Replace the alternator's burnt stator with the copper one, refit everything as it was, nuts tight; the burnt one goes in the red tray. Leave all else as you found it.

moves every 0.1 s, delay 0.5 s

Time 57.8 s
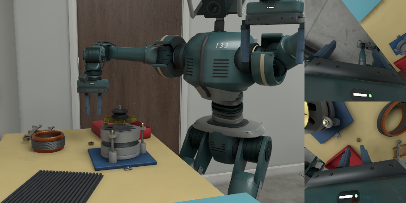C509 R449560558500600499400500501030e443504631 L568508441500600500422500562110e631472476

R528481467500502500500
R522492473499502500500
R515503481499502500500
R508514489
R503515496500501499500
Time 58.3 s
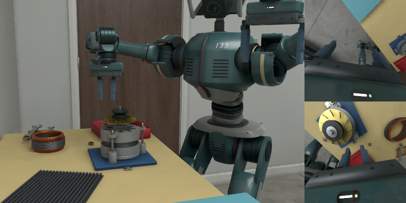C509 R465544538500600500400500506030e442494606 L568508441500600500422500562110e631473476

R501508499e500500500
R499502500
hold
hold
R500506500500500500512
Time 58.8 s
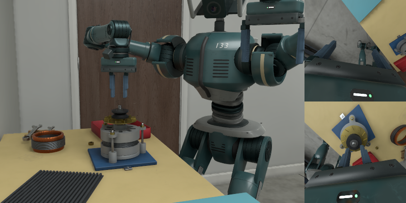C509 R474544527500600500400500509030e443493595 L568508441500600500422500562110e631473476

R501511500
R501513500
R501513499
R500513500
R500512500
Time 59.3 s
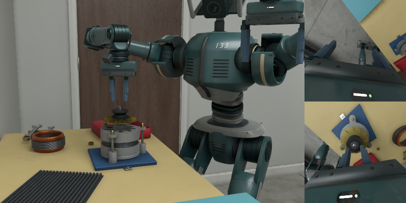C509 R474546527500600500400500510030e443493595 L568508441500600500422500562110e631473476

R500507500
hold
hold
R500503500500500500482
hold
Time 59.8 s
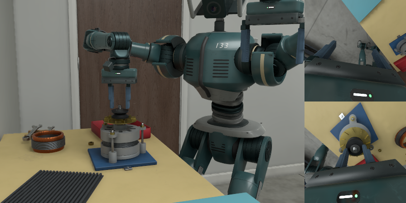C509 R474553527500600500400500510042e443496595 L568508441500600500422500562110e631473476

hold
hold
hold
hold
R498502500
R498493500
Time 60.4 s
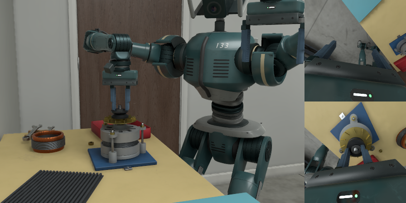C509 R475553527500600500400500510028e443496595 L568508441499600500422500562110e631473476

R498482500
R498470502
R495465505
R487475512
R480492518
R474510523
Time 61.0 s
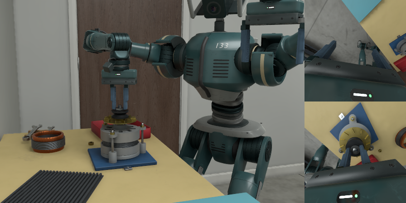C509 R474550527500600500400500510028e443494595 L567508440500600500422500562110e631473476

R470524527e495513535
R469531528
R469532528
R469533528
R470532528
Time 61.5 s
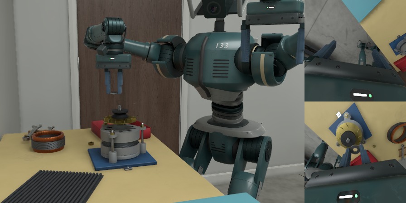C509 R466541534500600500400500510027e442493605 L568508441500600500422500562110e631473476

R469533528
R468532528
R469532528
R469533528
R471533526
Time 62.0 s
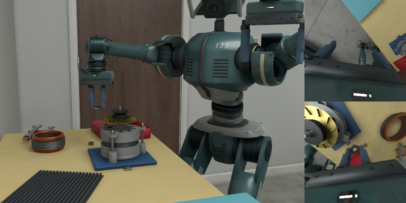C509 R450559549500600500400500509027e441503624 L568508441500600500422500562110e631473476

R473535524
R481535517
R489534510
R495527504e498502497
R498519500e498500495
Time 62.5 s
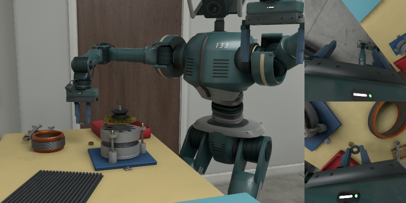C509 R433576564500600500400500510027e445509638 L568508441500600500422500562110e631473476

R500514499
R501513500
R500508500
hold
hold
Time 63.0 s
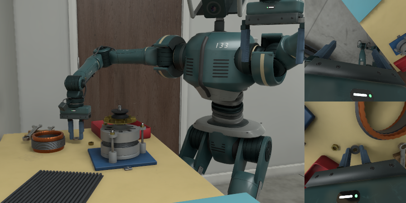C509 R427592569500600500400500509027e445512638 L568508441500600500422500562110e631472476

R499501500500500500500
hold
hold
hold
R500500500
hold
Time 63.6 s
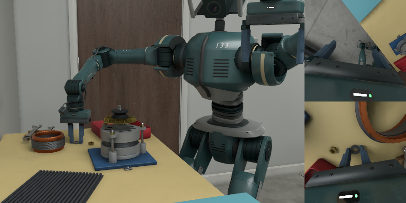C509 R427595570500600500400500509027e444512637 L568508441500600500422500562110e631473476

hold
hold
R500500500500500500515
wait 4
R500495500
R501486500
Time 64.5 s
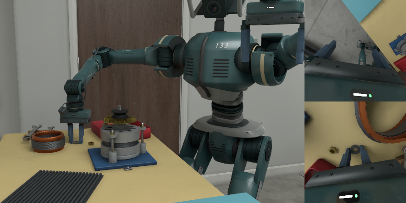C509 R427595570500600500400500510037e444512637 L568508441500600500422500562110e631472476

R502472499
R502458498
R507451494
R514450488500500500500
R521456481
R527464475
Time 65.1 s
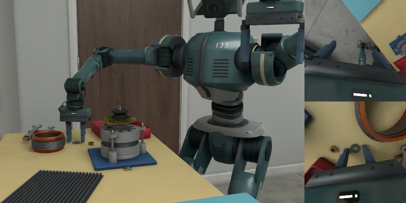C509 R427591570500600500400500509042e445511639 L568508441500600500422500562110e631472476

R532469471e492488475
R534473469e492486469
R536475468e493484467
R536476468
R536476468
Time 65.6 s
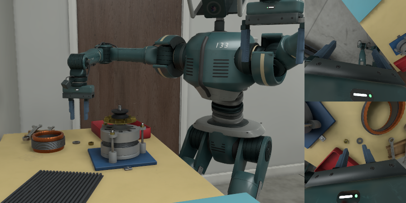C509 R434566563500600500400500510042e444507636 L568508441500600500422500562110e631473476

R536476467
R535476467
R534476468
R531483472
R524494478e506490472
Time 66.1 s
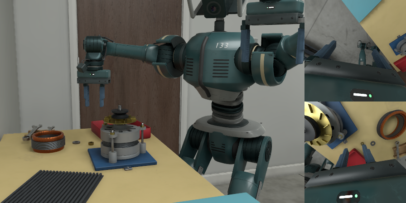C509 R453552546500600500400500510042e441499618 L568508441500600500422500562110e631473476

R516506486
R508515492
R503515497
hold
hold
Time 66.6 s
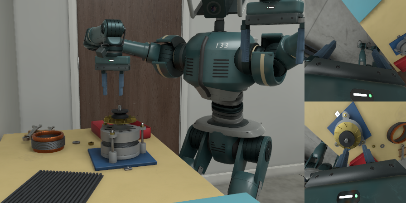C509 R472541529500600500400500509042e443492598 L568508440500600500422500562110e631473476

R500501500500500500530
R500504500
R499508500
R499511500
R500511500
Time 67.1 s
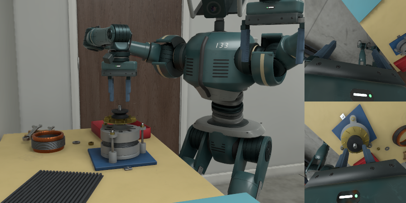C509 R474545526500600500400500510042e443493595 L568508441500600500422500562110e631473476

R500510500
R500510500
R500512500
R500514500
R500514500
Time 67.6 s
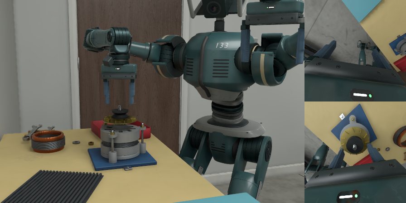C509 R474549526500600500400500510072e443495595 L568508441500600500422500562110e631473476

R500513500
R500508500
hold
hold
hold
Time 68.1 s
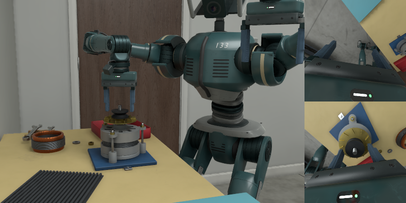C509 R474556526500600500400500510072e442498594 L568508441500600500422500562110e631473476

hold
hold
R501500499
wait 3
R500500500500500500479
hold
hold
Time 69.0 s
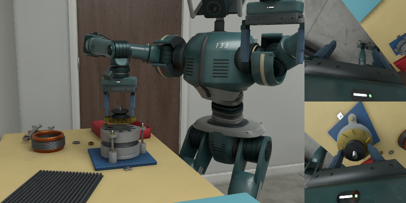C509 R475558526500600500400500509072e442499594 L568508441500600500422500562110e631473476

hold
hold
hold
R500494500
R500485500
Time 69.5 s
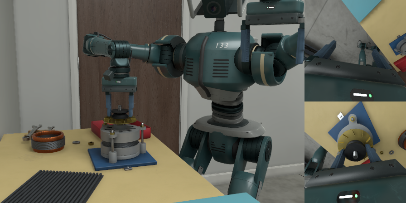C509 R475558526500600500400500510058e442499594 L568508441500600500422500562110e631473476

R500475500
R500467501e503483502
R499465498
R497467493
R494478485
R490494475
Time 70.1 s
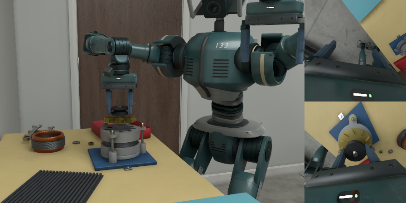C509 R475553526500600500400500510058e442497594 L568508441500600500422500562110e631473476

R486510467
R484521462
R483526460
R483528459
R483529459
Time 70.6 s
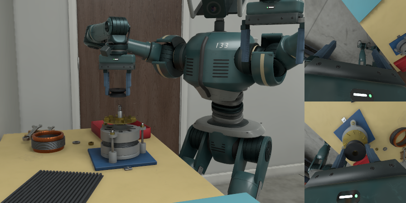C509 R472540520500600500400500509058e445491590 L568507441500600500422500562110e631473476

R483528460
R483529461
R484533463
R487538469
R490543475
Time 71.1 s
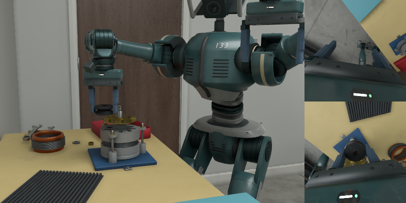C509 R463554499501600501400501510058e450498573 L568508441500600500422500562110e631473476

R493544482
R495542490
R497534496
R499524498
R500516499
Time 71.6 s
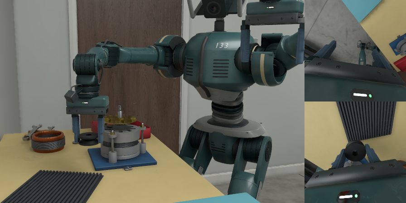C509 R455573481501600501400501510058e462510555 L568508440500600500422500562110e631473476

R501514500
R500510501
hold
hold
R500501500
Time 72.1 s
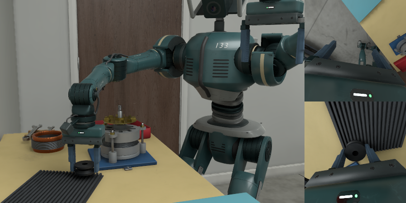C509 R454590479500600500400500510058e468520551 L567508441500600500422500562110e631473476

hold
hold
R500499500
hold
hold
hold
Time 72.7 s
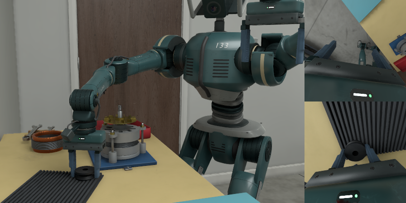C509 R454592479500600500400500509058e469521551 L568508441500600500422500562110e631473476

R500499500
hold
hold
hold
R500500500500500500515
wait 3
R500498500
R500490500
R500480501
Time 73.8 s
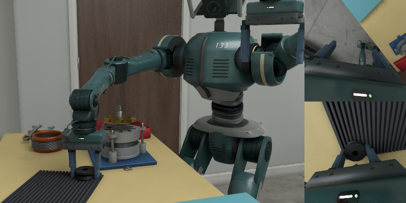C509 R454592479500600500400500509067e469521551 L568508441500600500422500562110e631473476

R501466503
R503456508
R507456517
R511459527
R515466534
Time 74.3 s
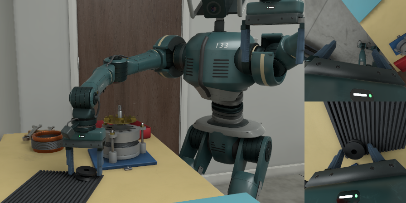C509 R454588479500600500400500509073e467519551 L568508441500600500422500562110e631473476

R517470539
R517472540
R517472541
R517472541
R518472541
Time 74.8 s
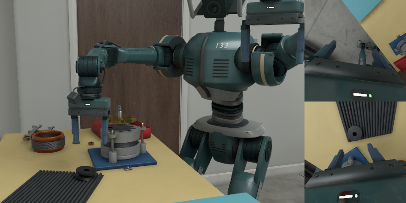C509 R460565491500600500400500509073e455505564 L568508441500600500422500562110e631473476

R517473539
R516475537
R513482532e496488523
R511491524e497493518
R507502514
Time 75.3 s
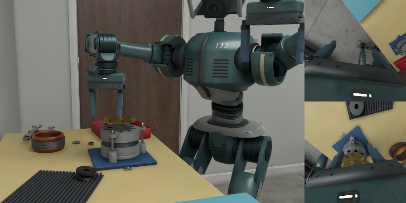C509 R469549513500600499400500510073e446497583 L568508441500600500422500562110e631473476

R503510506
R501509502
hold
R500500500
hold
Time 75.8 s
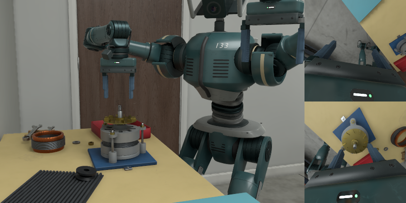C509 R474543526500600500400500510073e443493594 L568508441500600500422500562110e631473476

R500502500500500500472
R500508500
R500515500
R500519500
R500520500
R500519500
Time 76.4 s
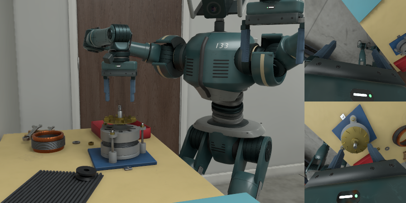C509 R474546526500600500400500509068e443494594 L568508441500600500422500562110e631473476

R500519500
R500517500
R500514500
R500507500
hold
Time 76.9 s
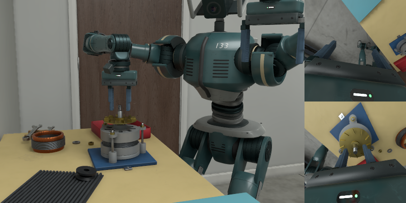C509 R475555526500600500400500509045e442499594 L568508441500600500422500562110e631473476

hold
R500500500500500500480
hold
hold
hold
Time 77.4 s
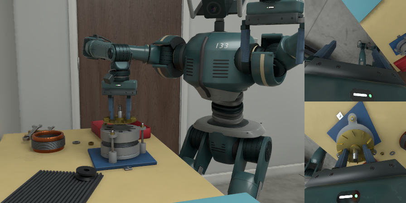C509 R475561526500600500400500509045e442501594 L568508441500600500422500562110e631473476

R500497500
R500488500
R500477500
R500469500
R501465499e503482500
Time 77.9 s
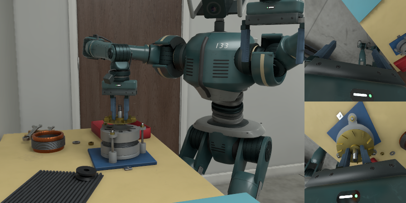C509 R475561526500600500400500509030e442501594 L568508441500600500422500562110e631473476

R504466495
R509473489
R518486477
R526497465
R532503458
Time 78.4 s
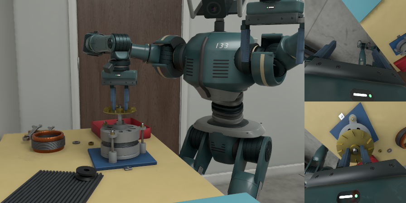C509 R475549526500600500400500510030e443496594 L567507441500600500422500562110e631473476

R533505456
R533507457
R532512459
R529523462
R522534469
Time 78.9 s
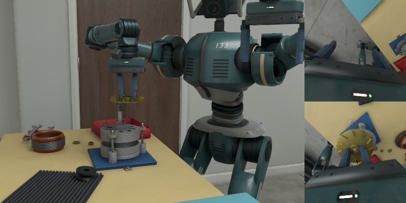C509 R485542512500600501400500509030e449492578 L568508440500600500422500562110e631473476

R514546480e513520482
R506553490
R501555497
R500554500
R500551500
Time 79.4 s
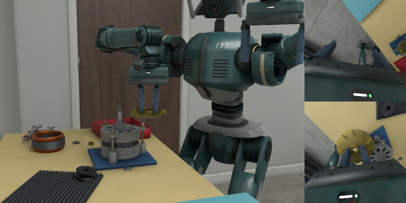C509 R501552491500600501400500509030e463496556 L568508440500600500422500562110e631473476

R499544500
R499533500
R500523500
R500516500
R500513500
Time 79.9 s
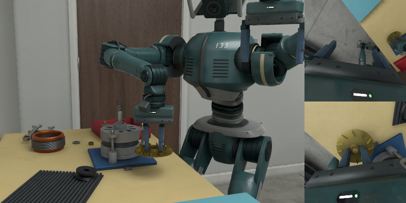C509 R503581489500600500400500510030e466510552 L568508441500600500422500562110e631473476

R500507500
hold
hold
R500500500
hold
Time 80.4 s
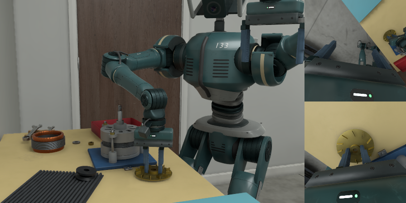C509 R503594489500600500400500509030e467517551 L568508441500600500422500562110e631473476

hold
hold
R500499500
hold
hold
hold
R500500500500500500515
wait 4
R500493500
R500483500
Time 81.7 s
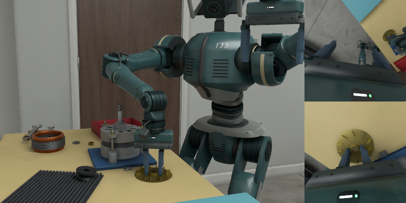C509 R503594489500600500400500509039e467517551 L568508441500600500422500562110e631473476

R500469501
R500457501
R497449503
R494448508
R489452516
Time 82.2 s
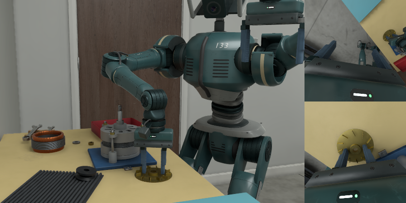C509 R503589489500600500400500509045e467516552 L568508441500600500422500562110e631473476

R483456523
R478462529
R475469534
R473473537
R472474537
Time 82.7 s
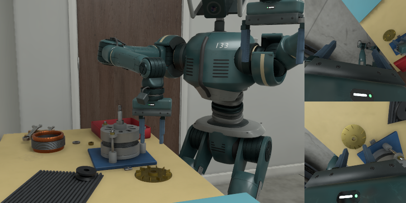C509 R500565492500600500400500509045e462502557 L568508440500600500422500562110e631473476

R471474537
R472476536
R476484532e489492537
R481495526e492497530
R488507516
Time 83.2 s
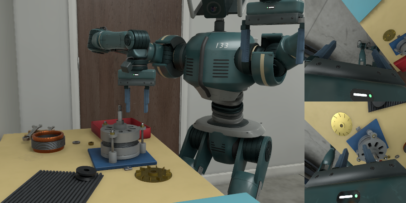C509 R487548511500600499400500509045e449494576 L568508441500600500422500562110e631473476

R493515508
R497514503
hold
hold
hold
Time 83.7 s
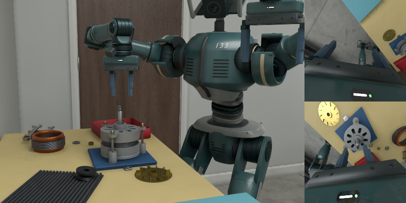C509 R475542526500600500400500510045e444492594 L568508441500600500422500562110e631473476

R500508500500500500493
R500518500
R500528500
R500532499
R500529500
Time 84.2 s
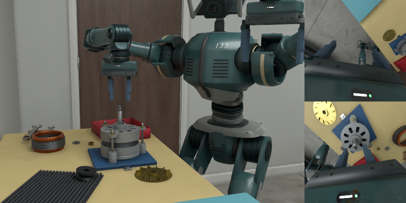C509 R474545526500600500400500509045e443494595 L568508441500600500422500562110e631473476

R500523500
R500516500
R500512500
R500507500
hold
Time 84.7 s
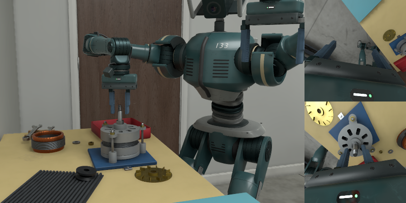C509 R475559526500600500400500509038e442500594 L568508441500600500422500562110e631473476

hold
R500500500500500500481
hold
hold
hold
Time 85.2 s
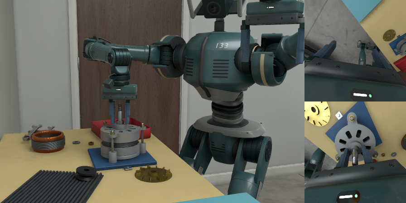C509 R474565526500600500400500509038e442503594 L568508441500600500422500562110e631473476

R500498500
R500489500
R500478500
R500469500
R500465500
R499463501e503481502
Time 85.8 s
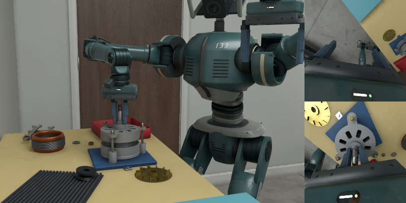C509 R474565526500600500400500509023e442503594 L568508441500600500422500562110e631473476

R498466504
R491478513
R484493523
R477508533
R472519538
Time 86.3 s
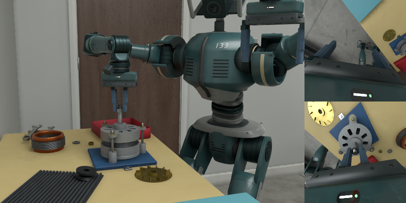C509 R474550526500600500400500509023e443496595 L568508441500600500422500562110e631473476

R470525540
R470526541
R471525541
R471524541
R471524541
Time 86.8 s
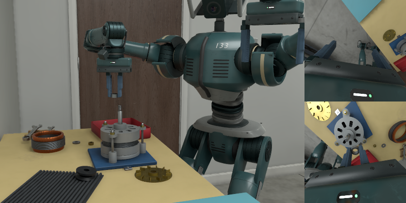C509 R466545538500600500400500509023e441498611 L568508441500600500422500562110e631473476

R470525541
R470525541
R471526540
R473531537
R477537531
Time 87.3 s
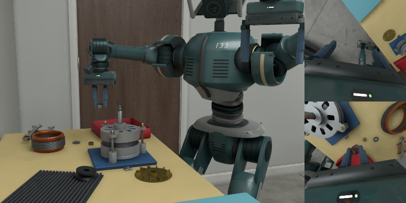C509 R450559560500600500400500509023e444507637 L568508441500600500422500562110e631473476

R484542522
R490543514
R495533506
R498524501
R500518499
